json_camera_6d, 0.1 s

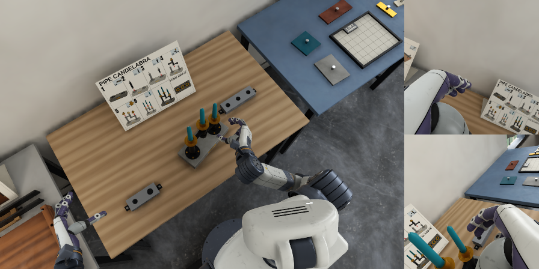R 90 -20 1145, -62 -26 74, 63 -73 27, 60, tips 15 9 124, 24 84 125, 6 84 126, -10 40 66, -21 39 59. L -341 208 894, 39 -53 75, 90 41 -17, 96, tips 15 12 123, 21 -106 124, 4 -106 125, -13 -107 122, -28 -104 102. Base. Camera 1435, -2 -35 -93
{"right": {"position": [0.090, -0.020, 1.145], "rotation": [-0.472, -0.633, -0.614, 0.627, -0.730, 0.272], "gripper": 0.060, "thumb": [0.015, 0.009, 0.124], "index": [0.024, 0.084, 0.125], "middle": [0.006, 0.084, 0.126], "ring": [-0.010, 0.040, 0.066], "little": [-0.021, 0.039, 0.059]}, "left": {"position": [-0.341, 0.208, 0.894], "rotation": [0.217, -0.742, -0.634, 0.897, 0.409, -0.171], "gripper": 0.096, "thumb": [0.015, 0.012, 0.123], "index": [0.021, -0.106, 0.124], "middle": [0.004, -0.106, 0.125], "ring": [-0.013, -0.107, 0.122], "little": [-0.028, -0.104, 0.102]}, "base": [0.000, 0.000, 0.000]}

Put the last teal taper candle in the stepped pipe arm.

{"right": {"position": [0.091, -0.021, 1.146], "rotation": [-0.471, -0.633, -0.614, 0.628, -0.730, 0.270], "gripper": 0.060, "thumb": [0.015, 0.009, 0.124], "index": [0.024, 0.084, 0.125], "middle": [0.006, 0.084, 0.126], "ring": [-0.010, 0.040, 0.066], "little": [-0.021, 0.039, 0.058]}, "left": {"position": [-0.342, 0.207, 0.895], "rotation": [0.217, -0.743, -0.633, 0.897, 0.408, -0.171], "gripper": 0.096, "thumb": [0.015, 0.012, 0.123], "index": [0.021, -0.106, 0.124], "middle": [0.004, -0.106, 0.125], "ring": [-0.013, -0.107, 0.122], "little": [-0.028, -0.104, 0.102]}, "base": [0.000, 0.000, 0.000]}
